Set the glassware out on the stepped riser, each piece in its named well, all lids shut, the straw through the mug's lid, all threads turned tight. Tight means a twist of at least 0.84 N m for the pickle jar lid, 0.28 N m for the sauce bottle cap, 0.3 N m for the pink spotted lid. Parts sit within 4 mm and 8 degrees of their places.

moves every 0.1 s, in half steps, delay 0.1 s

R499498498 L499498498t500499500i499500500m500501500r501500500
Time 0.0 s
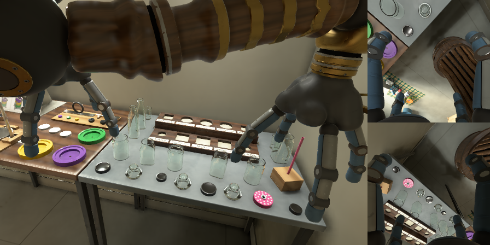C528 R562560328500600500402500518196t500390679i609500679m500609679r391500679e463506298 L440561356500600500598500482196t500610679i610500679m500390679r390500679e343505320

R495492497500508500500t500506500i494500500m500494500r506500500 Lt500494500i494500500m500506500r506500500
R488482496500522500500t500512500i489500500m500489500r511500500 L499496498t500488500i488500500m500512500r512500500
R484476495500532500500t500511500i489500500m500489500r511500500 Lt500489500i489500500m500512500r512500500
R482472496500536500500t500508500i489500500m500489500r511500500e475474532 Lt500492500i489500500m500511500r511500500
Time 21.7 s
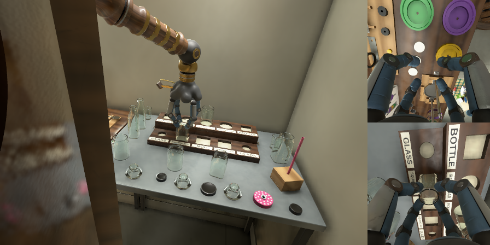C528 R510598438500600500586500551039t500470679i531500679m500529679r471500678e446481370 L379581428500600500565500424059t500539679i540500679m500461679r461500679e314501347

Rt500498500i502500500m500502500r498500500
R503492497t500498500i502500500m500502500r498500500
R502474493t500495500i505500500m500506500r495500500
R501456485500498500500i504500500e485472499
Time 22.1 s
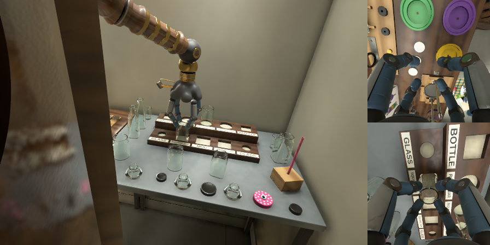C528 R510597438500600500586500551046t500467679i534500679m500532680r468500679e446481370 L379581428500600500565500424059t500539679i540500679m500461679r461500679e314501347

R501450466500494500500t500498500
R500454445500490500500i500500499r498500500
R503468421500486500500
R501482403498482501500m500500499e462498456
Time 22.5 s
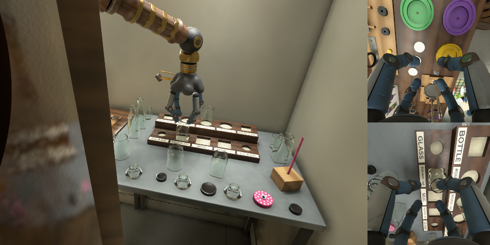C528 R510587429500600501583499556053t500464679i536500679m500537680r464500679e440475366 L379581428500600500565500424059t500539679i540500679m500461679r461500679e314500347

R502498386498480501500e461506448
R502508379498478501500e463518439
R504516374498476501500e464528432
R504520374500478500500e469532428
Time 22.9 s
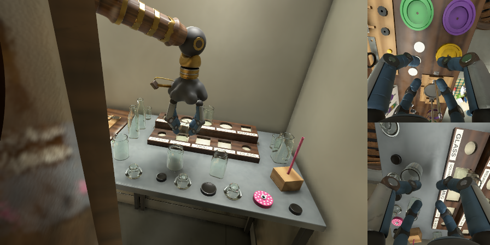C528 R510587404500600501573500569053t500464679i536500678m500536679r464500679e430477354 L379581428500600500565500424059t500539679i540500679m500461679r461500679e314501347

R503528383498480501500e476536430
R502538398498482501500e485538437
R504550418498484501500e494538449
R503556440498488501500
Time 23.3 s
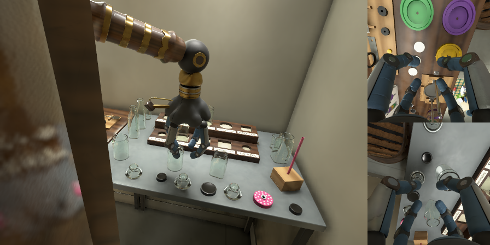C528 R511594380500600501562500579053t500464679i536500678m500537679r464500679e425484338 L379581428500600500565500424059t500539679i540500679m500461679r461500679e314500347

R502556461498494501500
R501550478
R501530491
R501508497500500500500
